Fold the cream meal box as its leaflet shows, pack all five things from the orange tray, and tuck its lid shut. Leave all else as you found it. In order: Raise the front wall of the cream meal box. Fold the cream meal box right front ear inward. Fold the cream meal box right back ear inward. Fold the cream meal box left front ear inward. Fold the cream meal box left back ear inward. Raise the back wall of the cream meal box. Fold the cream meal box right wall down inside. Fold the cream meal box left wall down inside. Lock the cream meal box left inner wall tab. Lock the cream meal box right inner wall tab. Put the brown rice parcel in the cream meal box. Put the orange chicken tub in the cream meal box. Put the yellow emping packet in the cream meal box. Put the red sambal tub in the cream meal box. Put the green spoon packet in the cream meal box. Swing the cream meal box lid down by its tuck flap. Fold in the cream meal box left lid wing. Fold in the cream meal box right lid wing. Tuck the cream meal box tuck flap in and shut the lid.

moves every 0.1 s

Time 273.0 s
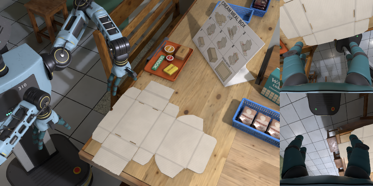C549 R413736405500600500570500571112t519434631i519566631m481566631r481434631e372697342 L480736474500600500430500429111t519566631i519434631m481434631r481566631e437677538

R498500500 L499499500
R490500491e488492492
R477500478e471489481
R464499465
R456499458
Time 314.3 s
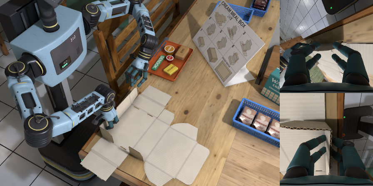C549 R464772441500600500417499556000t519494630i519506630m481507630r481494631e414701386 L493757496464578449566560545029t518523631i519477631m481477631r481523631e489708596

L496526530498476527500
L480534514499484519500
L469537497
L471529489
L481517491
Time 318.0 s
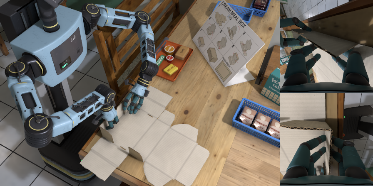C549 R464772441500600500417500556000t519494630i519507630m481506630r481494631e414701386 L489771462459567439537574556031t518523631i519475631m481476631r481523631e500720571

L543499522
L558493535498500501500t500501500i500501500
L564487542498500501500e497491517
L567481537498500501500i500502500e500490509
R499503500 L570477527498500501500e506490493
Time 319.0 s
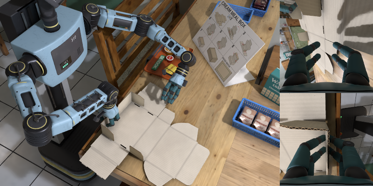C549 R465763441494600504418492556000t519494630i519506630m481506630r481494631e413698386 L536764472455562435534578552030t518524631i519477631m481477631r481523631e503718557

R504469497505499507500 L515510484
R502480499
hold
hold
hold
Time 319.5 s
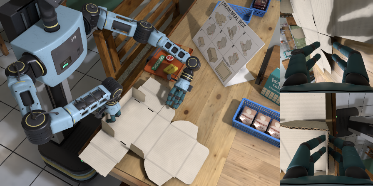C549 R466755440487599508418485555000t519494630i519506630m481506630r481494631e414696386 L540766468456561435534579551030t518524631i519477631m481477631r481523631e503718547

hold
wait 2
R499500500
R499500499 L498499501
hold
hold
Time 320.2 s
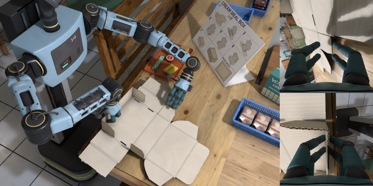C549 R466755440487599509418485555000t519494630i519506630m481506630r481494631e414696386 L540766468456562435534579551030t518524631i519477631m481477631r481523631e503718548

hold
L497512499
L494522495
L488523486
R499503500500500501500 L484515479
R499518500503500505500 L484507480501500499500
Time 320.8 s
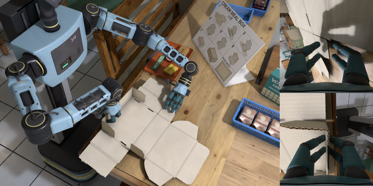C549 R466756440487599509418485555000t519494630i519506630m481506630r481494631e414696386 L538772464456562435534579551030t518524631i519477631m481477631r481523631e502721545

R499534500505500508500e509515505 L487503487502499498500
R498543501504500505500 L491502493504500497500
R496543502500500500500 L493501496506500495500e503493503
R496535502498500497500 L492490493511500493500
R496526502 L489479489515500489500
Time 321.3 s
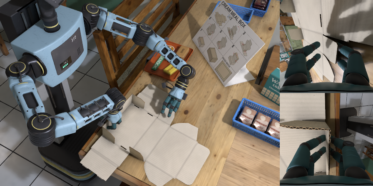C549 R466770440483598511419479555000t519494630i519506630m481506630r481494631e416702387 L534773460459568439537574556030t518524631i519477631m481477631r481524631e502720546

R497515501499500498500 L486472482519500487500
L483471477520500486500t500499500r500499501
R498506500 L480476471521500486500
L478483467521500486500t500498500
L476492465521500485500r500498500
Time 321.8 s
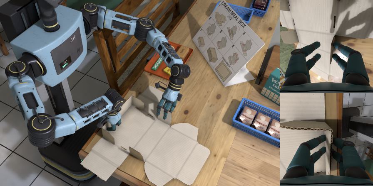C549 R465772440485598510418482555000t519494630i519506630m481507630r481494631e415703387 L528764452473587460548549573031t518524631i519477631m481477631r481524632e504709539

Rt500522487i500469478m500469478r500534476 L475501464521500485500
L477510466521500486500r500498499
L479517470520500487500r500498499
L483521476517500488500r500498499
L486523481513500490500r500498499
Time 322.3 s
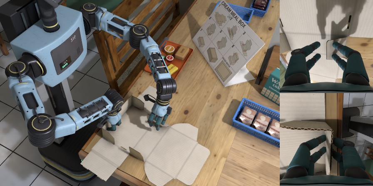C549 R465772440485598510418482555000t519494630i519507630m481507630r481494631e416703387 L520768440489598486555518582029t518523631i519477631m481477631r481523631e497705518

L490522487509500493500
L493519492506500495500
L496513496t500501500
L498506499501500499500
L501493504496500502500r500501500e509494511
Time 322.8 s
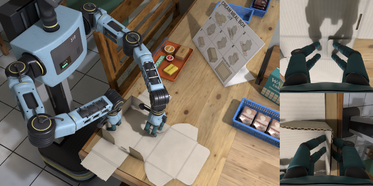C549 R465772440485598510418482555000t519494630i519507630m481507630r481494631e416703387 L518774436496600495555506583030t518523631i519477631m481477631r481522631e491707509

L505482509492500506500e519490525
L512472519488500508500
L517470528489500507500
L520480536501500500500
L520491540514500491500
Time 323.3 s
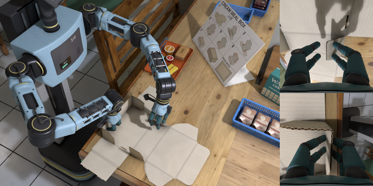C549 R465772440485598510418482555000t519494630i519507630m481507630r481495631e415703387 L522766443491598485555518582030t518523631i519477631m481477631r481523631e499703522

L515499532517500490500
L509501520513500492500
L504500510
hold
hold
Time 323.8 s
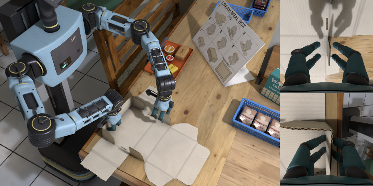C549 R465772440485598510418482555000t519494630i519507630m481507630r481495631e415703387 L527766452500600500555500583030t518524631i519477631m481477631r481523631e500700523

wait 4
L500500500
hold
hold
hold
Lt500508500i500492500m500507501r500494502
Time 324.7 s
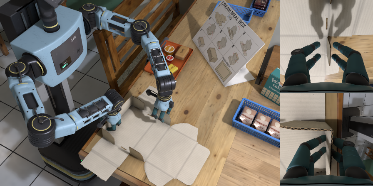C549 R465772440485598510418482555000t519494630i519507630m481507630r481495631e415703387 L527766452500600500556500583030t518524631i519477631m481477631r481523631e500700522

Lm500513496r500487496
Lm500513496r500487496
Lm500513496r500487496
Lm500513495r500487495
Lm500512494r500488494
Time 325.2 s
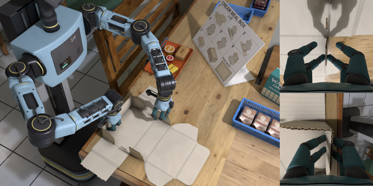C549 R465772440485598510418482555000t519494630i519507630m481507630r481495631e415703387 L527766452500600500556500583046t518531631i519469631m481493627r481508627e500700522

Lm500512494r500488494
Lm500512494r500488494
Lm500512494r500488494
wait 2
R496506502497500496500 L496497503
R495505503495500492500 L493494505
R495505503495500492500 L488491509
Re498500499 L484489512e507490516
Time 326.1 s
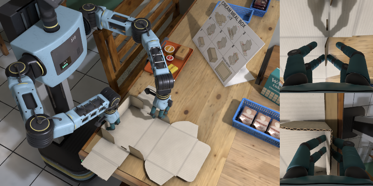C549 R465772441492600506417490555000t519494630i519507630m481508630r481495631e414702387 L525765453500600500555500583046t518531631i519469631m481493627r481507627e501699525

L479490515e508490520
L476493517e507489523
L473496519e507492524
L471500520
L471504520
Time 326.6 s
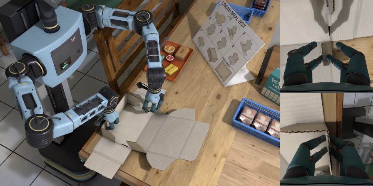C549 R464772441493600505417491555000t518494630i519507630m481510631r481498630e414702386 L516762460501600500555500583046t518531631i519469631m481492628r481507627e504695534

L472508519
L475512517
L478514514
L482516512
L487517510
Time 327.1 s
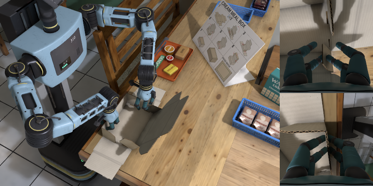C549 R464772441493600505417491555000t518494630i519506630m481510631r481498630e414702387 L507765465501600499555500583046t518531631i519469631m481491628r481506625e505696540

L492514507m500514493r500490496
Lr500491497
L499509502r500492497
hold
hold
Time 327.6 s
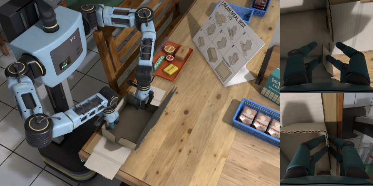C549 R464772441493600505417491555000t518494630i519506630m481510631r481498630e414702387 L505767467501600499555500583046t518531631i519469631m481491628r481505625e505696542

hold
R500506500499498500500 L500508504501497501500
R500506500499495499500 L498510507501493501500
R499506500498492498500 L497511510501491501500
R499505500498491498500 L497511511501490501500
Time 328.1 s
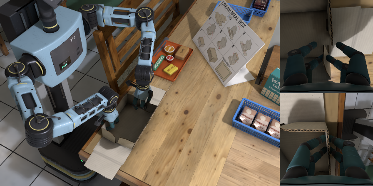C549 R464772441494600504414493550000t518495630i519507630m481509630r481497630e414702387 L504768469501600499550500587046t518531631i519469631m481492628r481506625e506697543

R499505500499493498500 L498509509
R499506500500495499500
L500506502501498501500
Rt500520488m500468479r500532476 L501505501
Rm500467478
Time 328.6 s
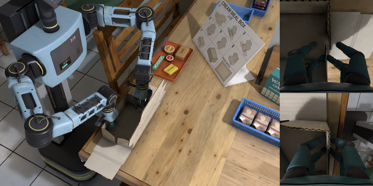C549 R464772441495600503411494546000t519495629i519508630m481508630r481496631e414702386 L503770470501600500546500589046t518531631i519469631m481492627r481506626e506697545

hold
hold
L501504501
R499506500 L500505502
L499506503
L499507504
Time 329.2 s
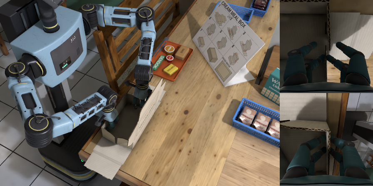C549 R464772441495600503411494546000t519495629i519508630m481508630r481495631e414702386 L503770471501600500546500589046t518531631i519469631m481492627r481506626e506698545

L499506503
hold
hold
hold
Lt500491500i500508500m500510496r500491497
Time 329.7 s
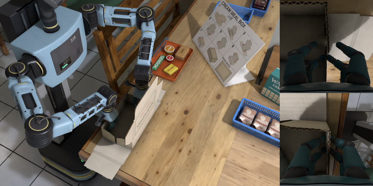C549 R464772441495600503411494546000t519495629i519508630m481508630r481495631e414702386 L503771471501600500546500589046t518531631i519469631m481493627r481506626e506698546

Lt500487501i500509500m500512493r500488493
Lt500486500i500514497
Lt500485499i500514496
Lt500484497i500513496r500489494
Lt500487497i500513495
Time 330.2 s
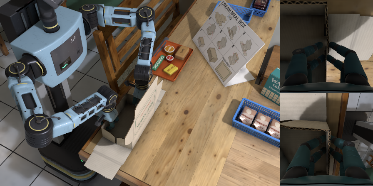C549 R464772441495600503411494546000t519495629i519508630m481508630r481495631e414702386 L503771472500600500546500589009t518511631i519486628m481492627r481506625e506698546

Li500513495
Lt500495499i500512494
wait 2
Lt500496498
Lt501493496
Lt501490495
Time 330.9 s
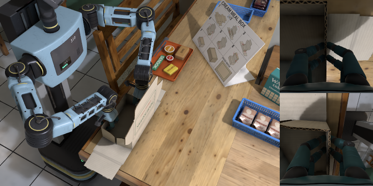C549 R464772441495600503411494546000t519495629i519508630m481508630r481495631e414702386 L503771472500600500546500589000t519506630i519491627m481492627r481506625e506698546

Lt501488493
Rt500516492i500474485m500474485r500526484 Lt500486492
R499503500t500505498i500491496m500491496r500509496e502496501 Lt500485491
R499498500t500499500i500501500m500501500r500499500e501496501
R499489502499500500500t500497500i500503500m500503500r500497500e502493501
